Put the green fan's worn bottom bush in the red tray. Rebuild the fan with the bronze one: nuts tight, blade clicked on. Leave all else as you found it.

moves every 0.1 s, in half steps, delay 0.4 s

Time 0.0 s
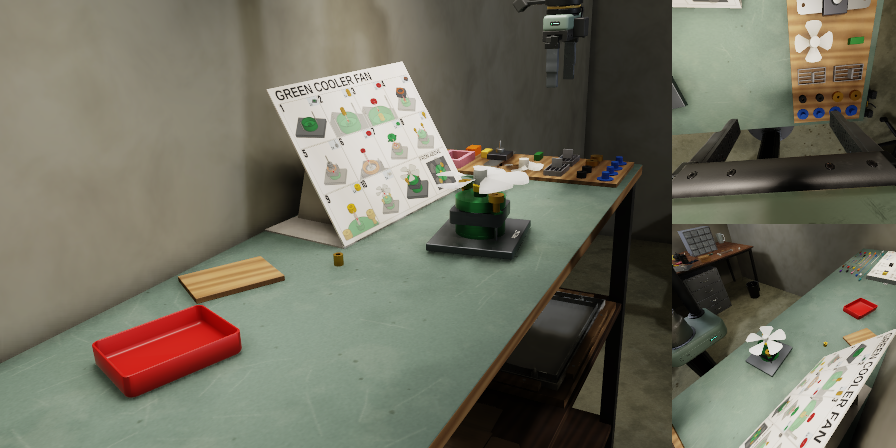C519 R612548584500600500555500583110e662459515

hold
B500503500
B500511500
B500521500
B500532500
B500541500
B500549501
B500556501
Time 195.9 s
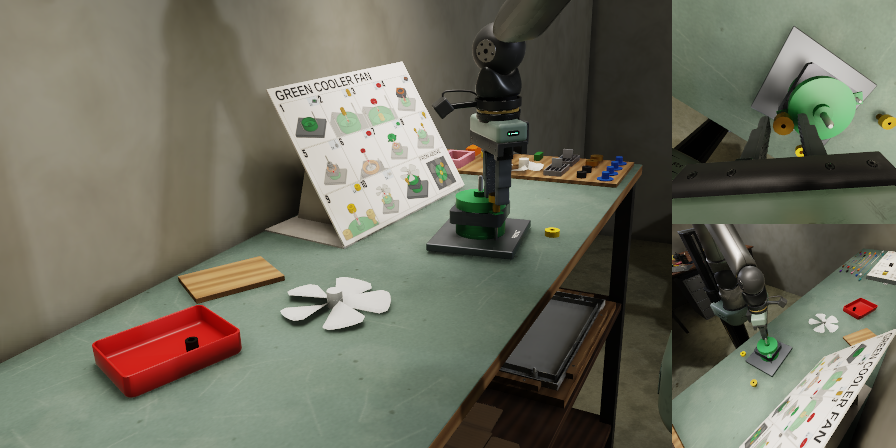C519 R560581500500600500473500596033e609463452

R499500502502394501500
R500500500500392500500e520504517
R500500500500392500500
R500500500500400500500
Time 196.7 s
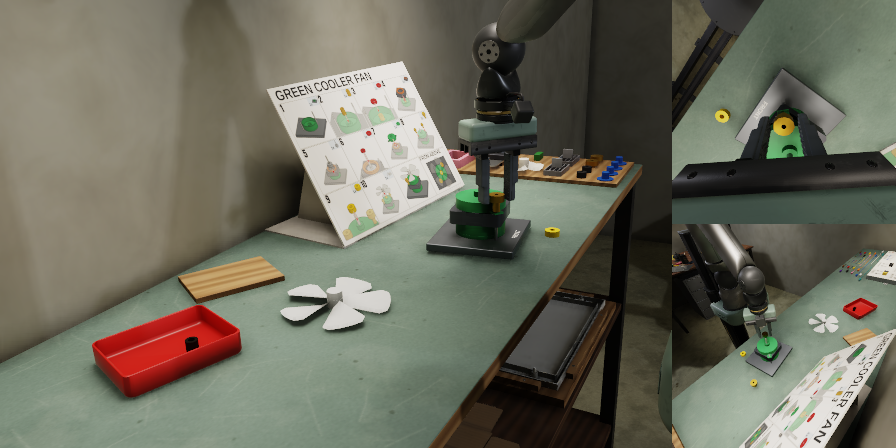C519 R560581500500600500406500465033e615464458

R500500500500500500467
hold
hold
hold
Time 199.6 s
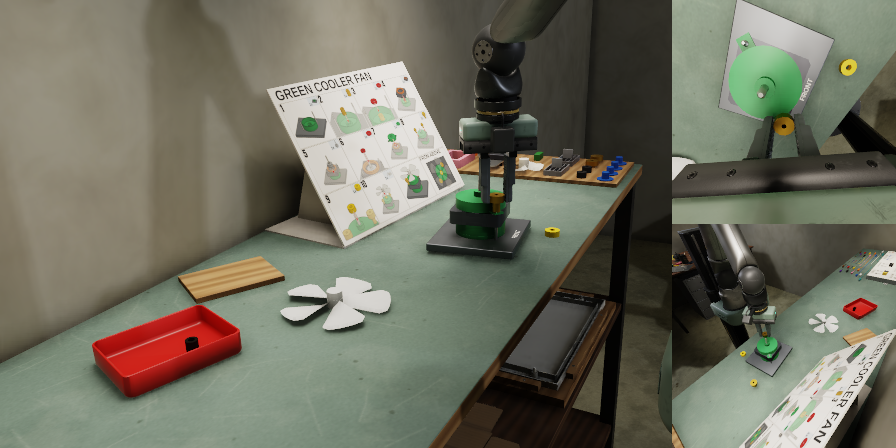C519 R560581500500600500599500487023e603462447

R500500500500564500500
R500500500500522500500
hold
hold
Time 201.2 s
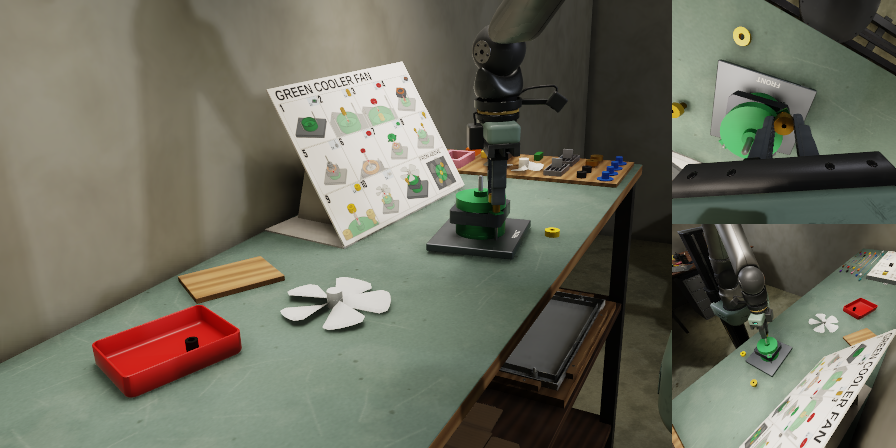C519 R560581500500600500494500400033e599462444

R500456503500476500500
R500452510500454500500
R503458520500438500500
R504470528500434500500
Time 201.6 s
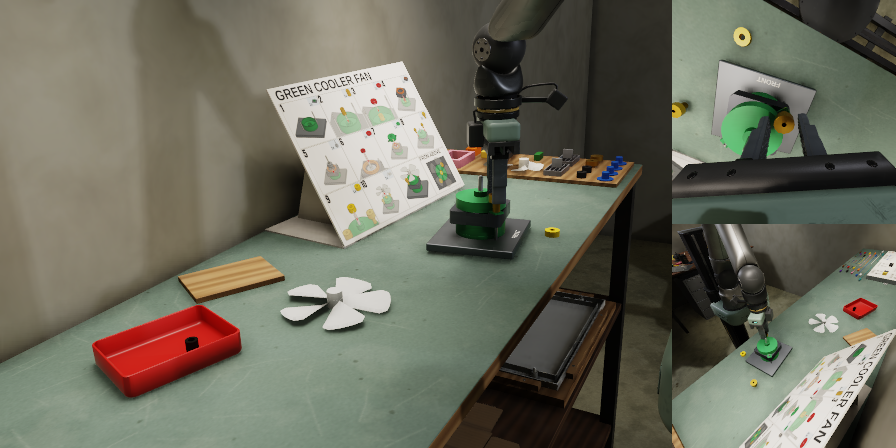C519 R560579500500600500494500400033e600462444

R504484535500434500500
R504496541498434499500
R504506548500434500500
R505514554500432500500
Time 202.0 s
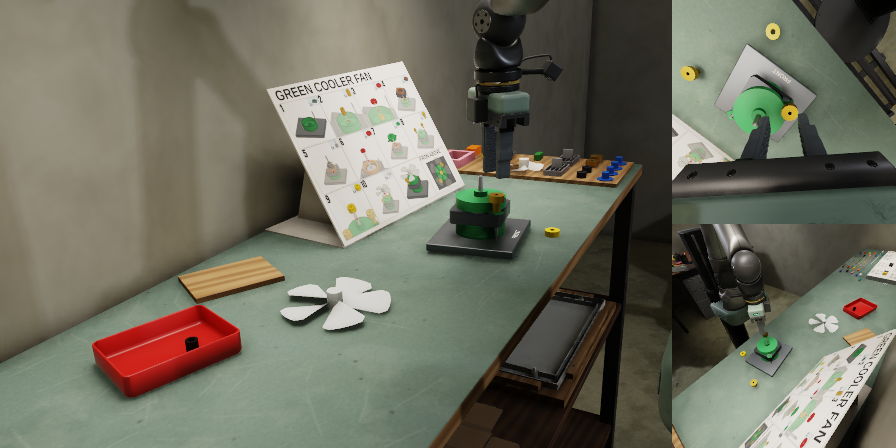C519 R561570503500600500531500405033e604461441

R505520556500432500500
R506528559500434500500
R506534559500434500500
R506536559502434501500e496526559
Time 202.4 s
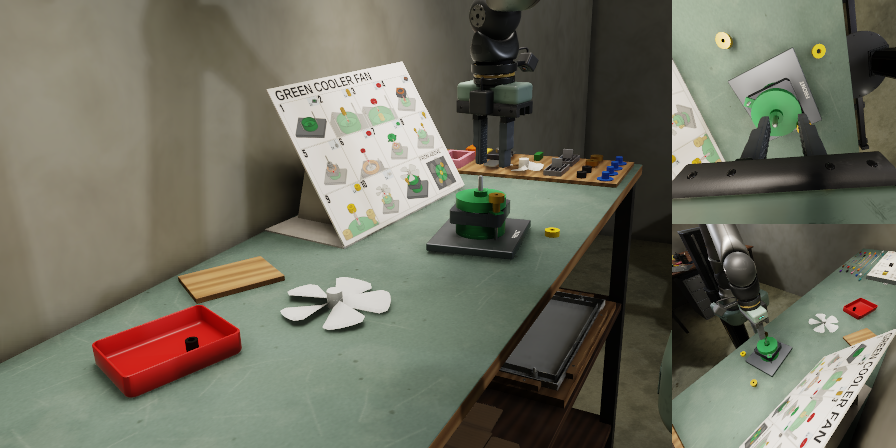C519 R561569512500600500574500432033e603462447

R507538558502434501500e501528558
R506540555502434501500e500530557
R503540552501434498500e501532556
R504538548501434498500e503532552
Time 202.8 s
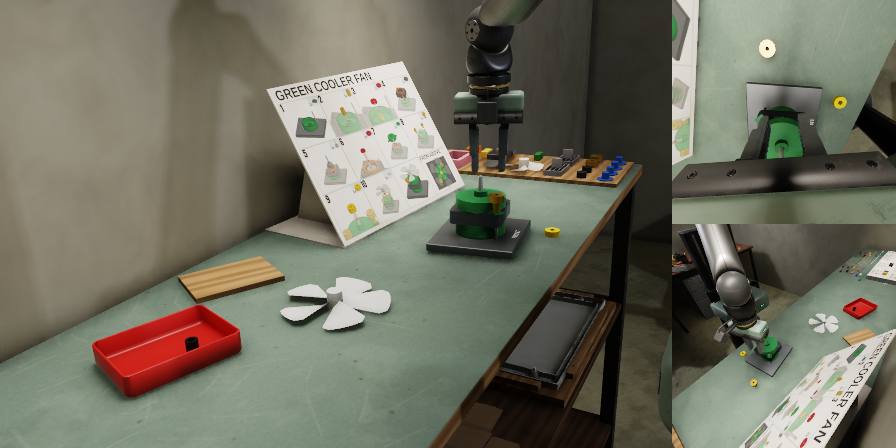C519 R563576525500600499597500477033e599467458

R506536542500434500500
R504530535502434501500
R502526527502434501500
R501520518500434500500
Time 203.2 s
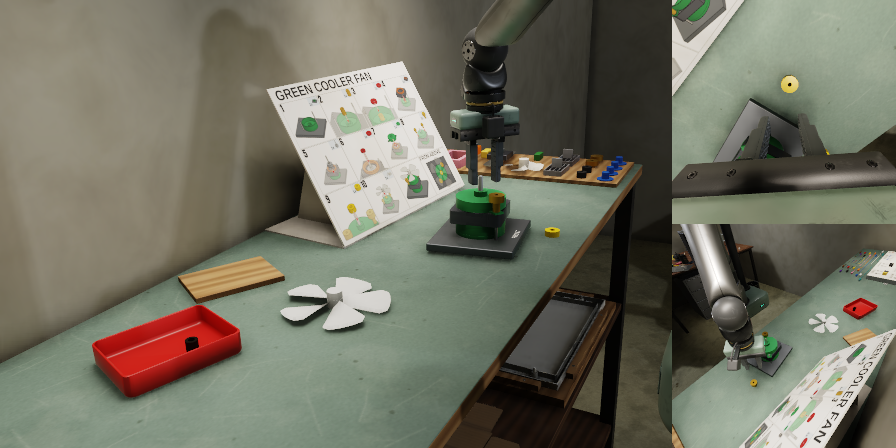C519 R564584538501600500596500528033e599474471

R500512510500448500500
R500504503500476500500
hold
hold
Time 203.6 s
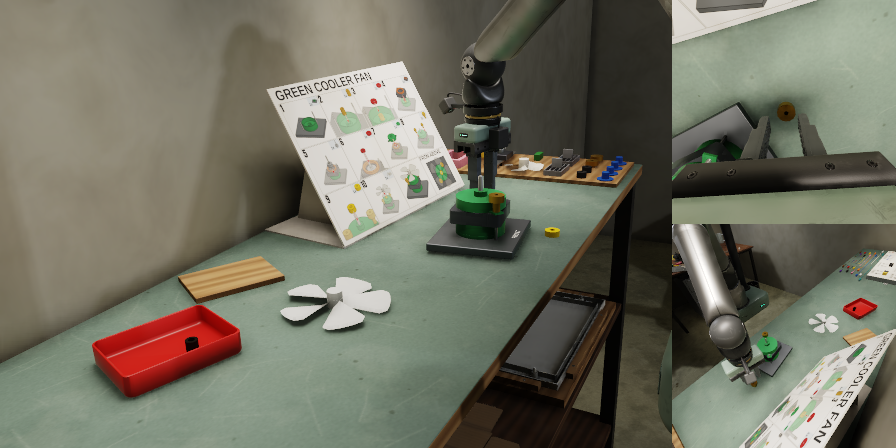C519 R565591545500600500570500571033e601480480

R500512500
R500522500
R500524500500500500500
R500518500
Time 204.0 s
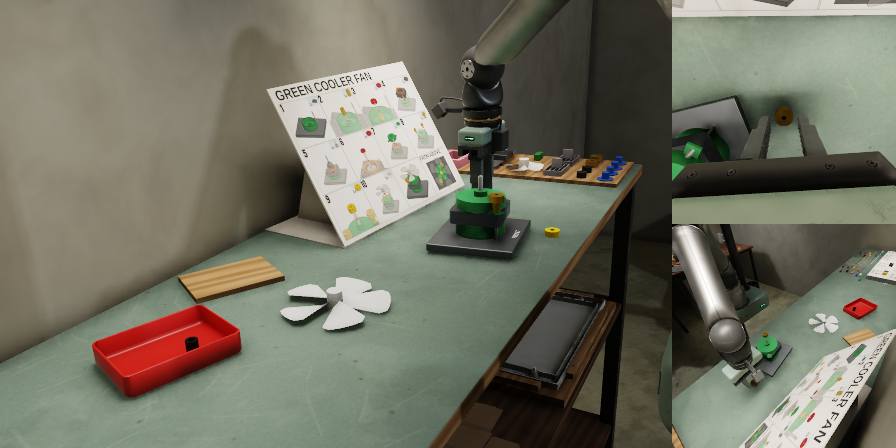C519 R565592545500600500557500582033e603481482

R500510500
hold
hold
R500500500500500500467
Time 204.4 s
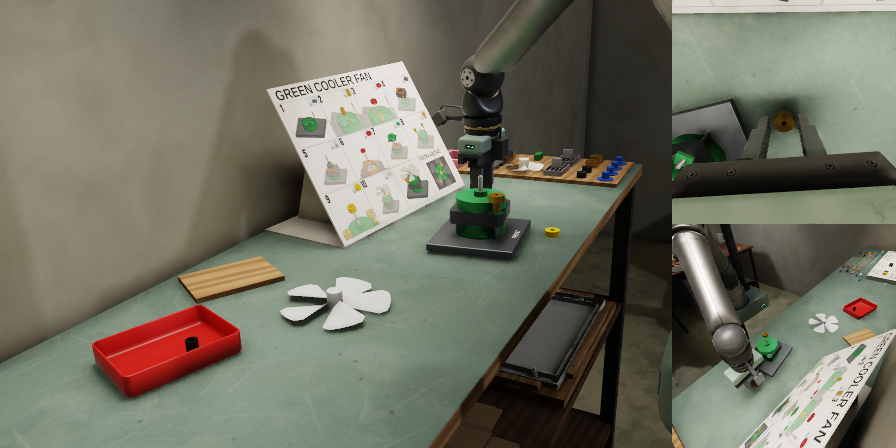C519 R565596545500600500557500582033e602482484

hold
hold
hold
R500498500500498500500
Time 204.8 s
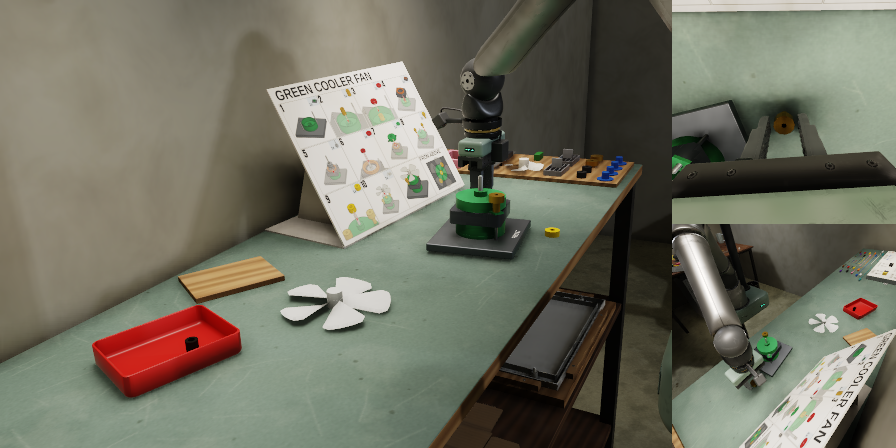C519 R565597545500600500557500582030e602483484

R498490499500486500500
R498480496500470500500
R492472487500454500500
R486464475500442500500
R482458464500438500500
R478454459500436500500
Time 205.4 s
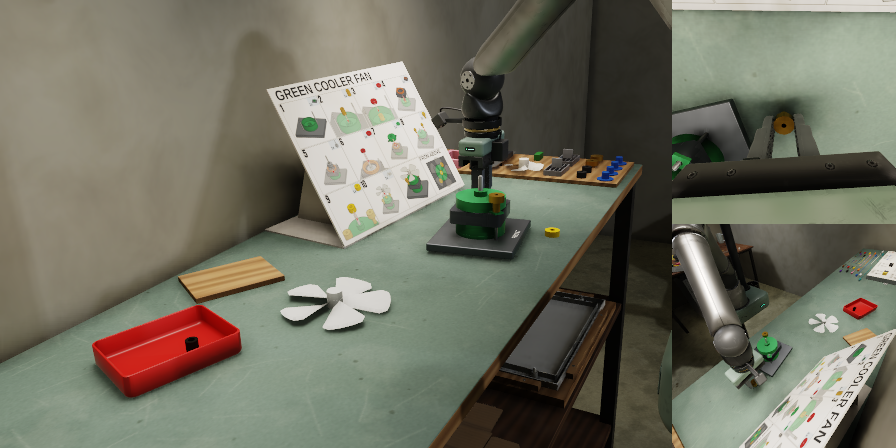C519 R564596545500600500554500584023e602483484

R475454454500436500500
R474456451500438500500
R475460454499438502500
R476466455498436499500
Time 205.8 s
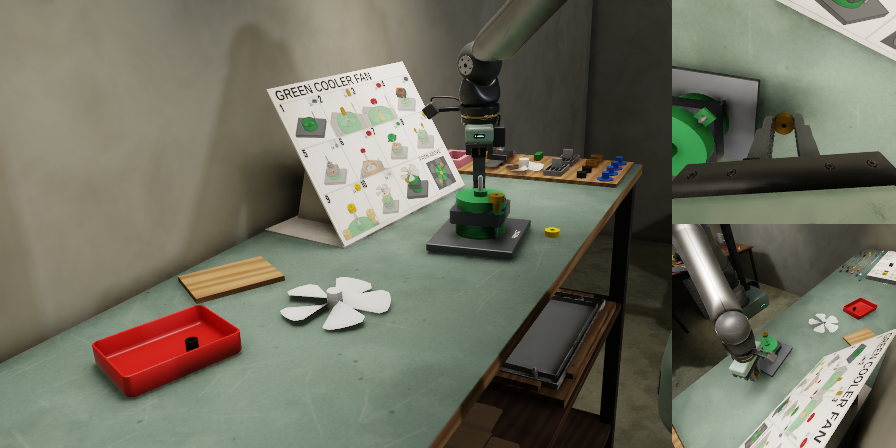C519 R562589540500600500515500599023e606478480

R480476463498436499500
R483488470500438500500
R489502482500448500500
R496510489500460500500
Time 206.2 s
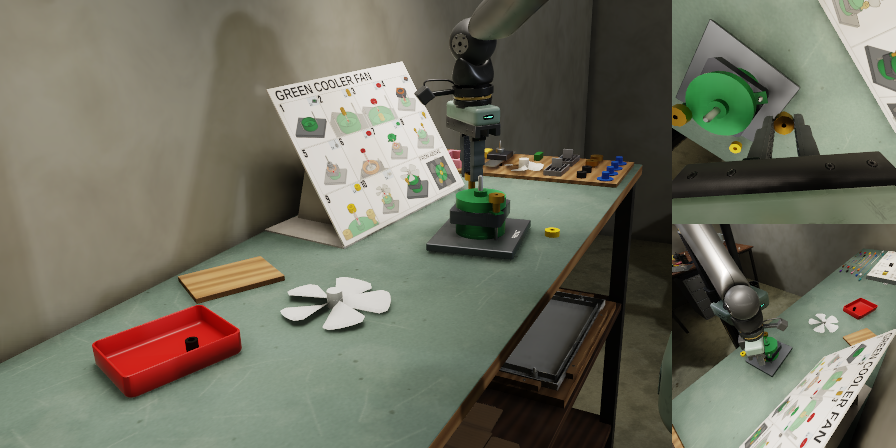C519 R556579530500600500467499594023e609473473

R498510496499478502500
hold
hold
hold
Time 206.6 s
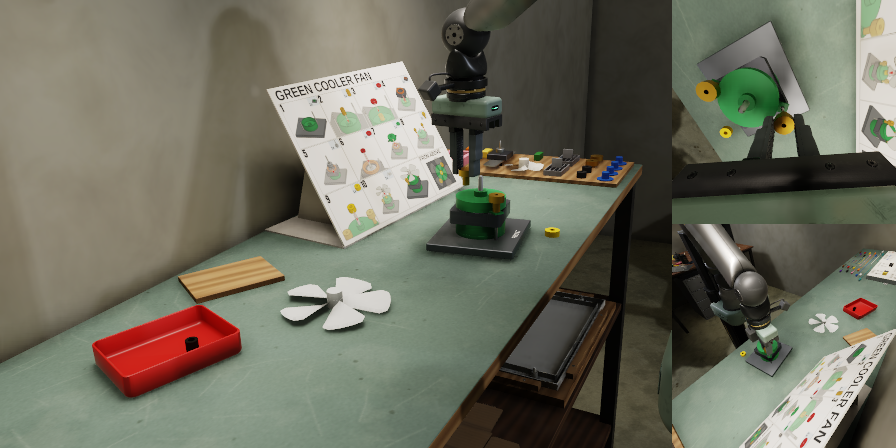C519 R553576523500600500429500570023e610471471

R502500501
R502502501
R502504501
R500506500
R500508500
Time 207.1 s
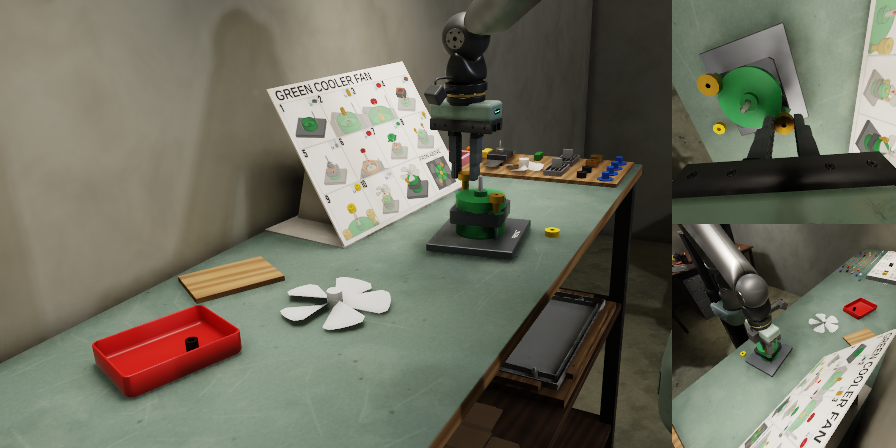C519 R552577523500600500422500563023e611471472

R501508498
R501508498
R500508500
R500506500
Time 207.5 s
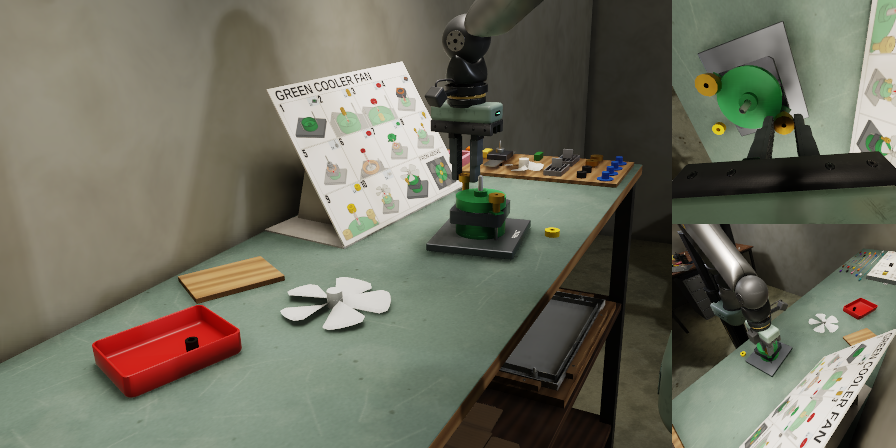C519 R553578523500600500422500563023e611472472

R500500500
hold
hold
hold
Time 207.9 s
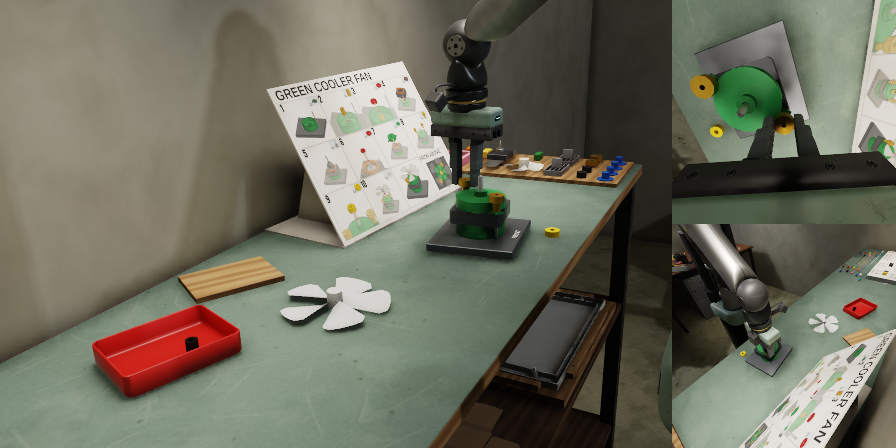C519 R553580523500600500422500563023e610472473

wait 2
R500500500500508500500
R500500500500544500500
R500500500501584498500
R500500500498602499500
R500500500500606500500
R500500500500606500500
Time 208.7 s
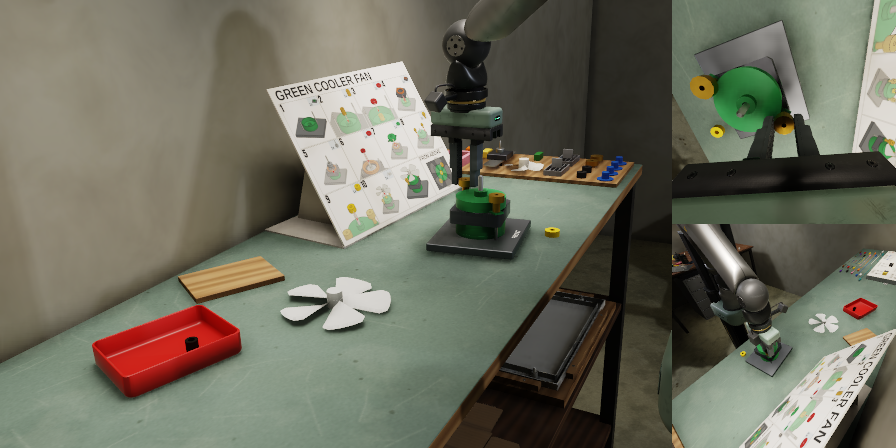C519 R553580523499600500424500565023e610472473

R500500500500606500500
R500500500500606500500
R500500500500604500500
R500500500500604500500
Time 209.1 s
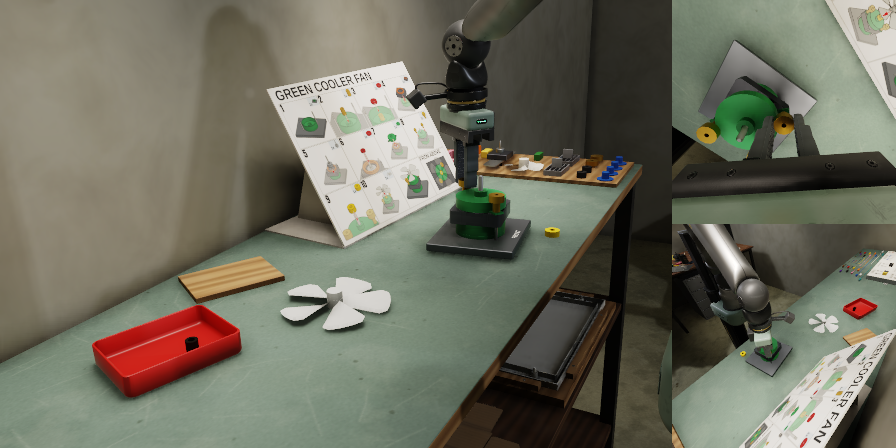C519 R553580523500600500485500599023e605471469

R500500500500606500500
R500500500500606500500
R500500500500606500500
R500500500500606500500
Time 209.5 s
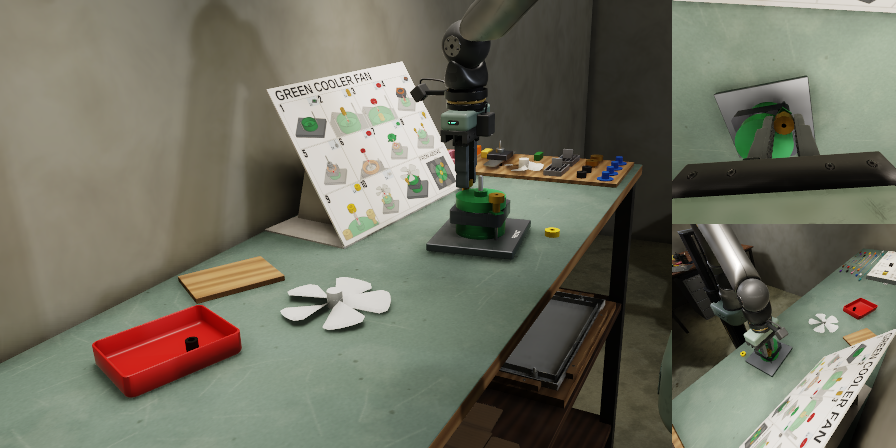C519 R553580523500600500561500579023e601470465

R500500500500606500500e486500492
R500500500500604500500
R500500500500604500500
R500500500500606500500
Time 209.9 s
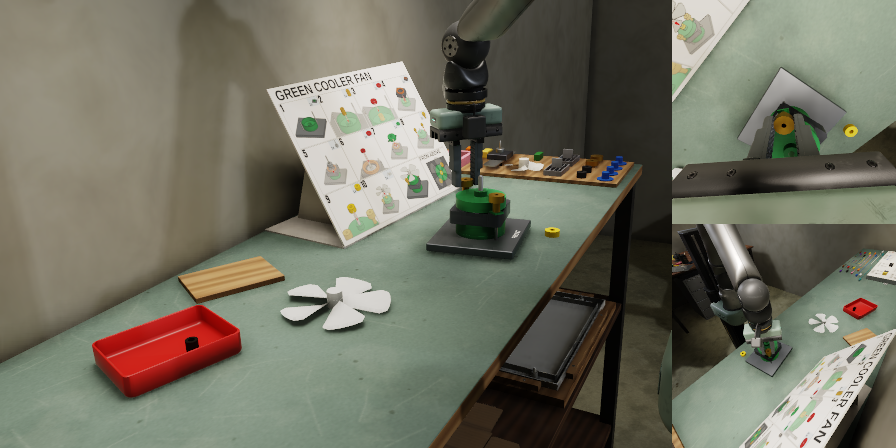C519 R552580522500600500599500511023e596470462

R502500501500606500500
R502500501500606500500
R502500501500606500500
R502500501500606500500
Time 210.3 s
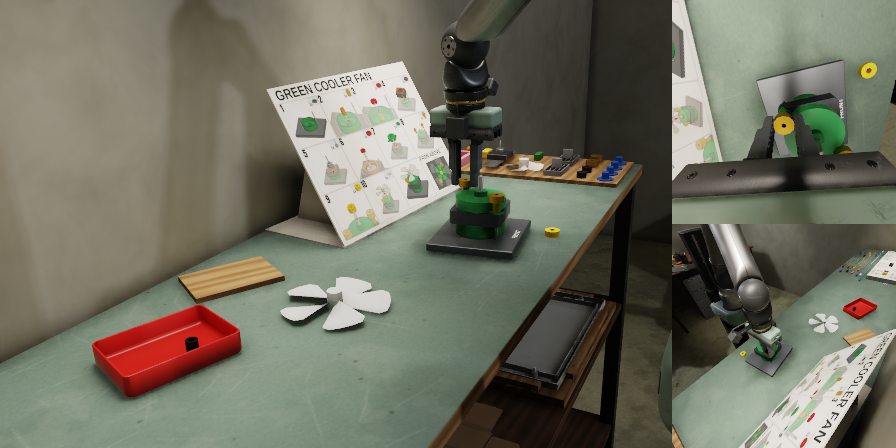C519 R552580522500600500577500436023e592470460

R502500501500598500500
R502500501500560500500
R500500500500520500500
hold
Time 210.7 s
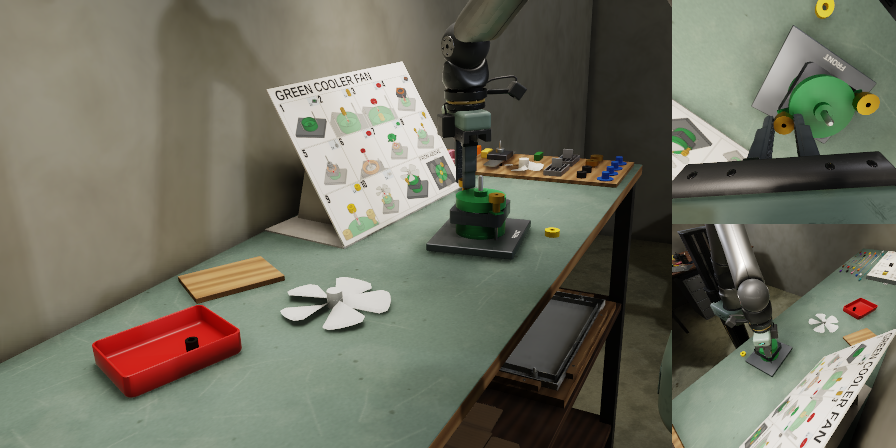C519 R552580523500600500506500400023e588470457

hold
R502500501500454500510
R503500500500410500500
R501500498500394500500
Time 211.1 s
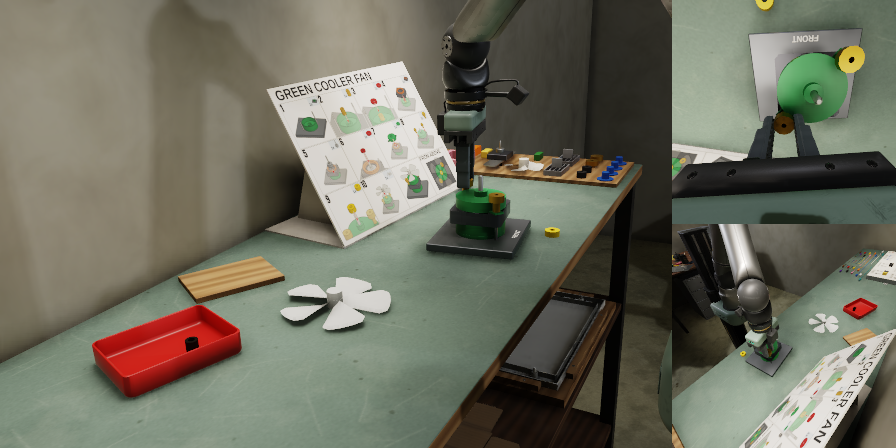C519 R552580523500600500460500408023e585471455

R498500499500392500500
R499500502500392500500
R500500500500392500500e527498518
R500500500500392500500
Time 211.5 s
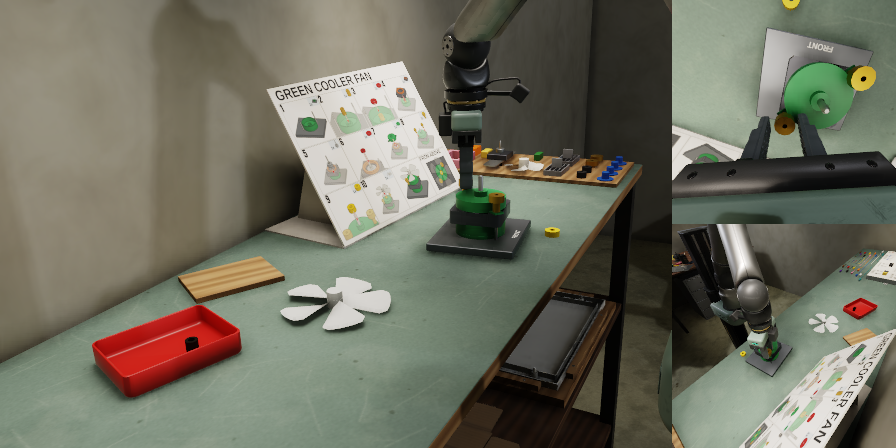C519 R553580523500600500492500400033e587471456

R500500500500394500500
R500500500500394500500
R500500500500392500500
R500500500500392500500
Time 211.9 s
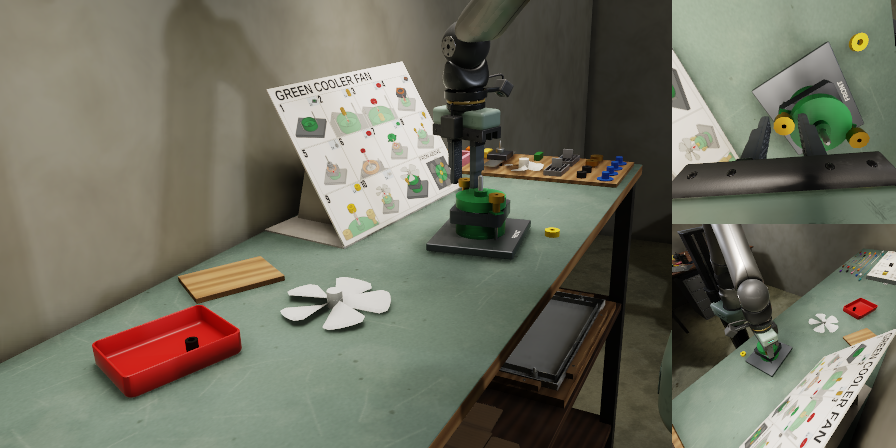C519 R552580523500600500568500427033e592470459

R500500500500394500500
R500500500500394500500
R500500500500392500500
R500500500500392500500
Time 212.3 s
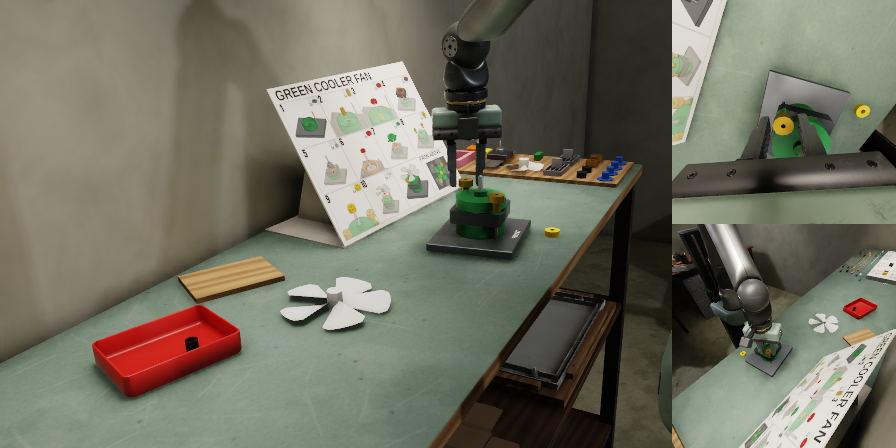C519 R553580523500600500600500500033e596470462

R500500500500394500500
R500500500500394500500
R500500500500392500500e524506521
R500500500500392500500
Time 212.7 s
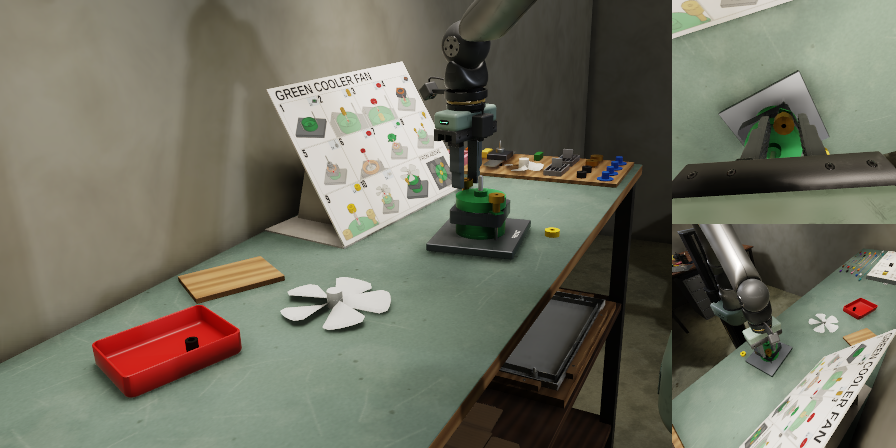C519 R553580523500600500568500573033e600470465

R500500500500394500500
R500500500500394500500
R500500500500392500500
R500500500500392500500
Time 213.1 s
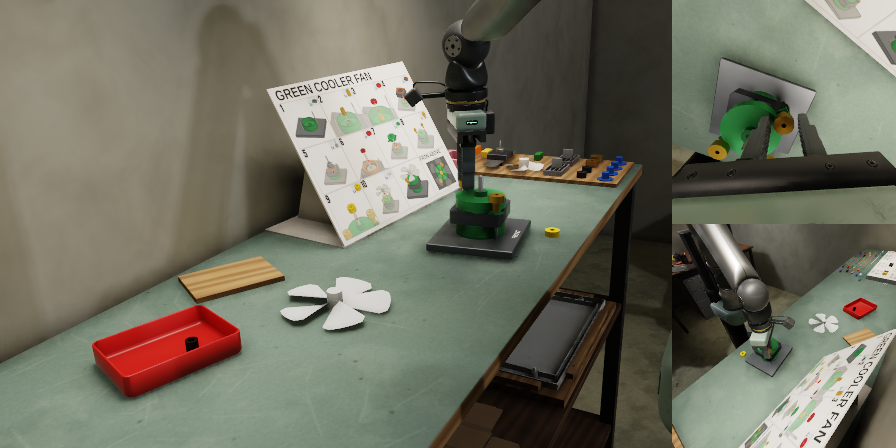C519 R552580523500600500492500600033e605471469

R500500500500394500500
R500500500500394500500
R500500500500392500500
R500500500500392500500e532516527
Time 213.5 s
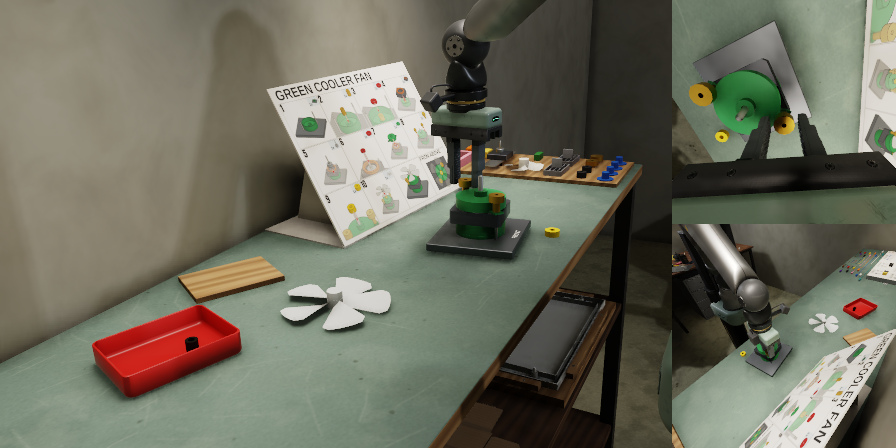C519 R552580523500600500422500562033e610472473

R500500500500400500500
R502502501499438502500
hold
R500500500500498500500
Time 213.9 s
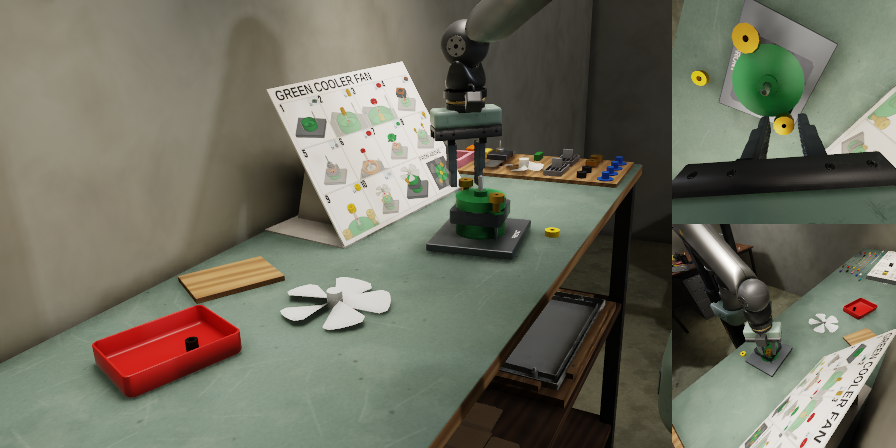C519 R552580523500600500401500485033e615474477

hold
R500500500500500500467
hold
R500500500
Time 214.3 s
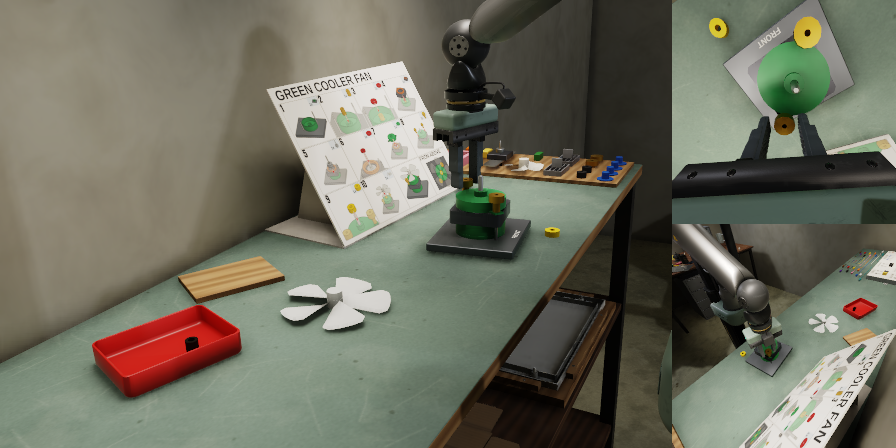C519 R553580523500600500419500441033e619477481

hold
R500500500500508500500
R500500500500546500500
R500500500500586500500
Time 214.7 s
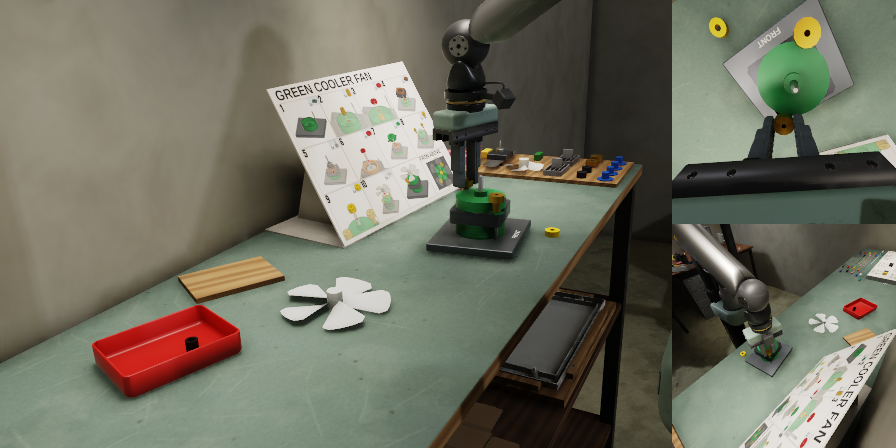C519 R552580523500600500420500441022e619477481

R498500499500604500500
R498500499500608500500
R498500499500608500500
R500500500500606500500
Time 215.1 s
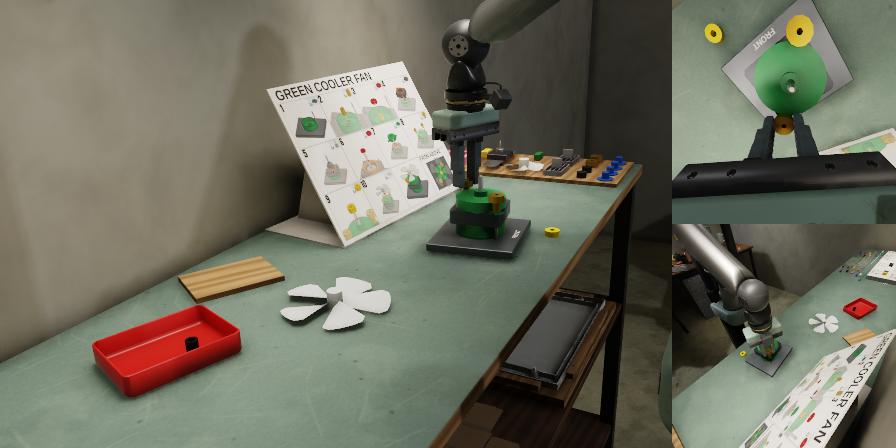C519 R553580523500600500411500454022e618476480

R500500500500606500500
R500500500500608500500
R500500500500608500500
R500500500500608500500
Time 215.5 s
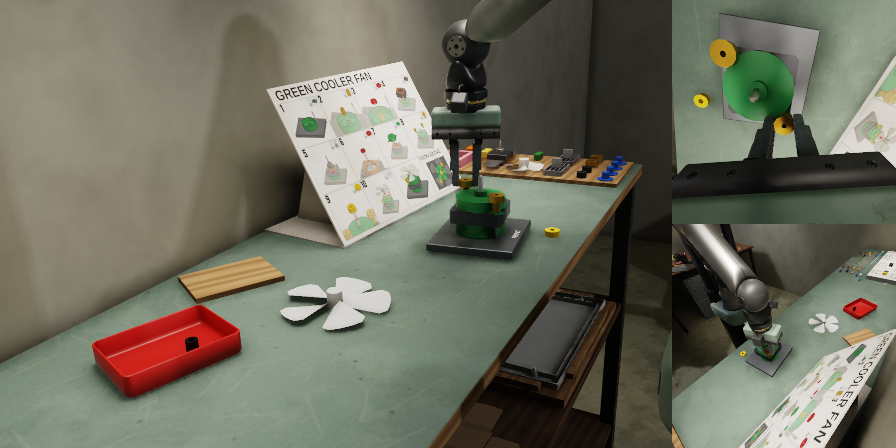C519 R552580523500600500405500532022e612473474

R500500500500606500500
R500500500498606499500
R500500500498608499500
R500500500500608500500
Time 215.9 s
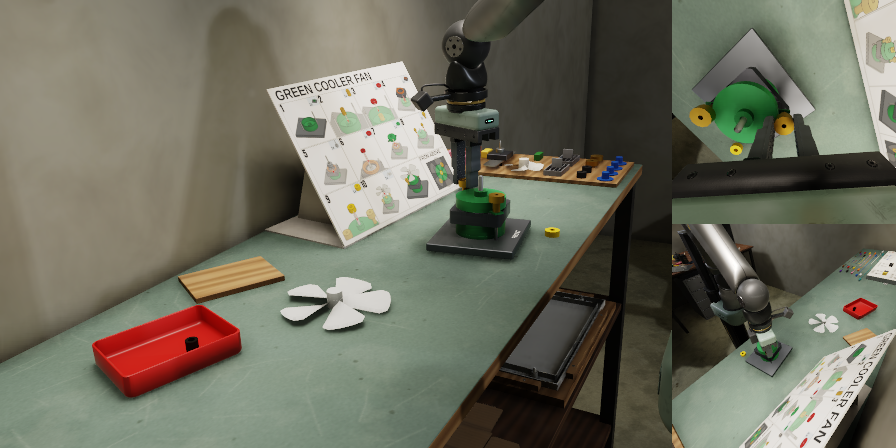C519 R552580523500600500459500591022e607471470

R500500500500608500500
R500500500500606500500e486500492
R500500500500606500500
R500500500500608500500
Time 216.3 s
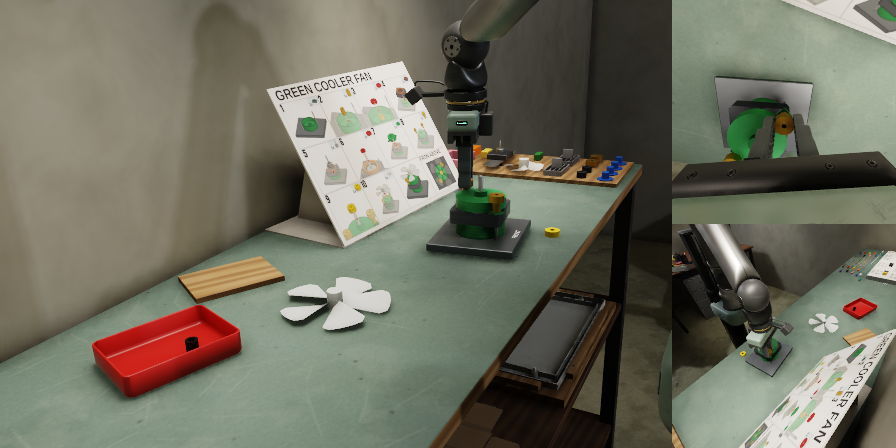C519 R552580523500600500539500592022e602470466

R500500500500608500500
R500500500500608500500
R500500500500608500500
R500500500500606500500
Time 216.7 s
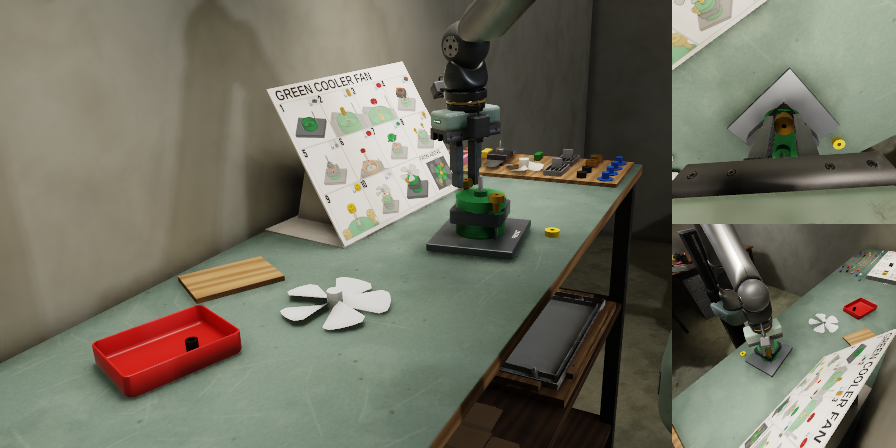C519 R552580523500600500594500534022e598470464

R500500500500606500500
R500500500500608500500
R500500500500608500500
R500500500500606500500
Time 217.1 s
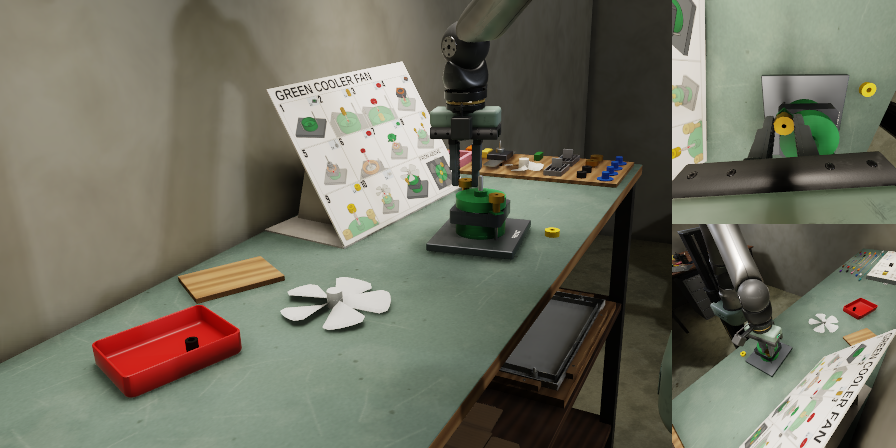C519 R552580523500600500589500454022e593470460

R500500500500606500500
R500500500500600500500
R500500500500562500500
R500500500500520500500
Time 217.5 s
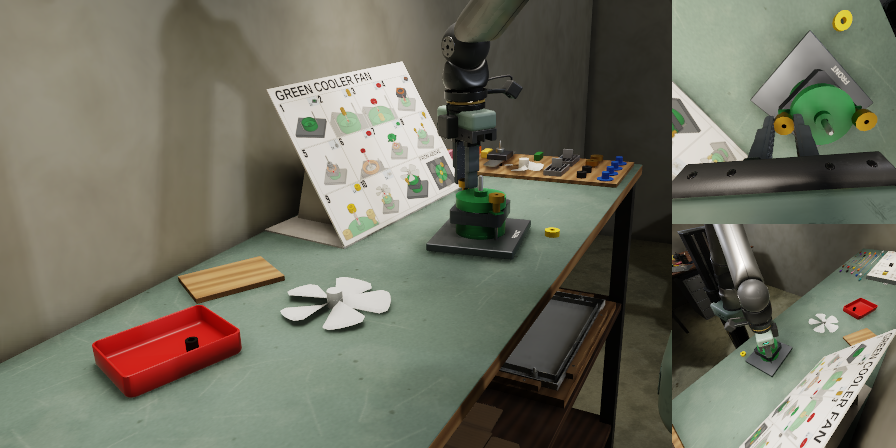C519 R552580523500600500527500404022e589471457

hold
R500500500500500500500
R500500500500492500511
R500500500500454500500
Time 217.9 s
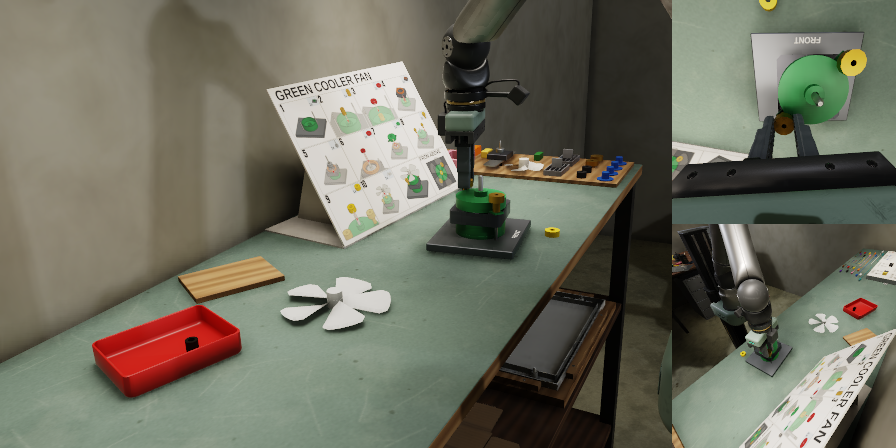C519 R552580523500600500461500408022e585471455

R500500500500414500500e524496515
R500500500500396500500
R500500500500394500500
R500500500500392500500
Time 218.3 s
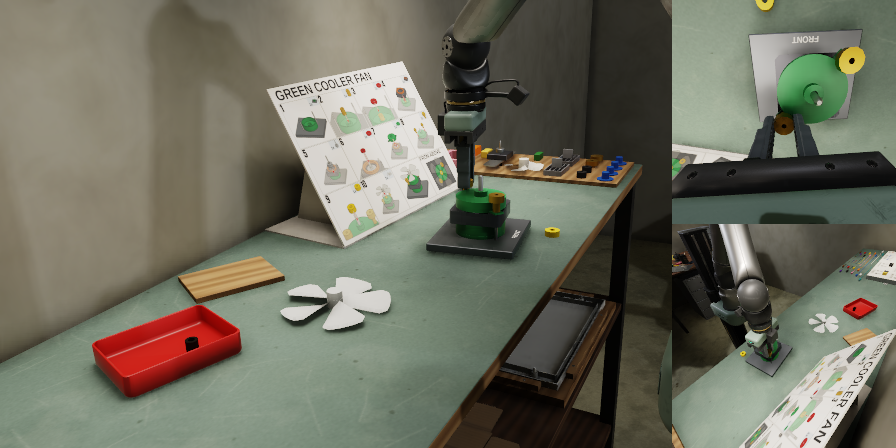C519 R552580523500600500462500408024e585471455

R500500500500392500500
R500500500500394500500
R499500502500394500500
R500500500500392500500
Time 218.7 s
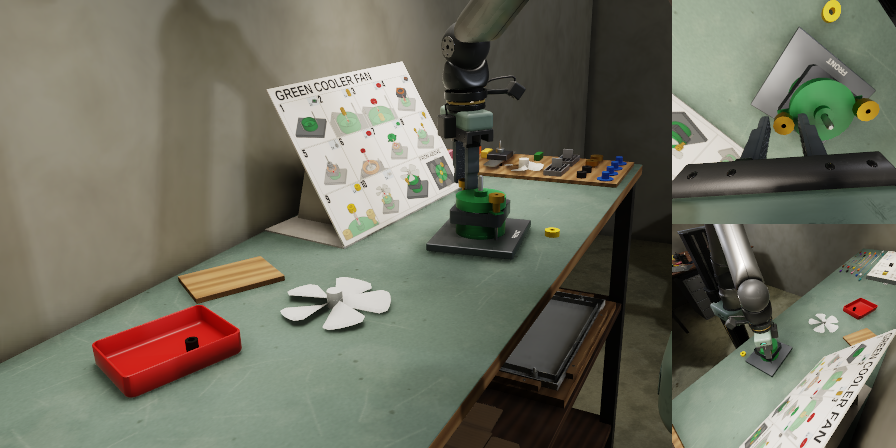C519 R552580522500600500533500406033e589470458

R500500500500392500500
R500500500500392500500
R500500500500394500500
R500500500500394500500
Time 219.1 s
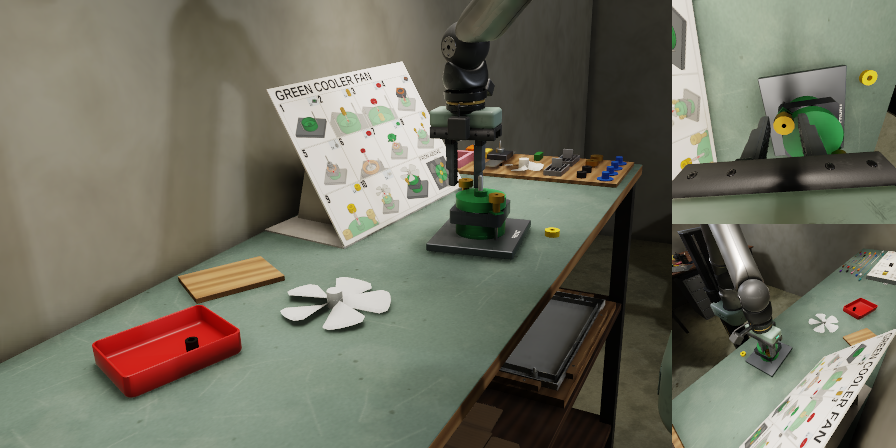C519 R552580523500600500592500460033e594470461

R500500500500392500500e526502519
R500500500500392500500
R502500501500394500500
R500500500500394500500
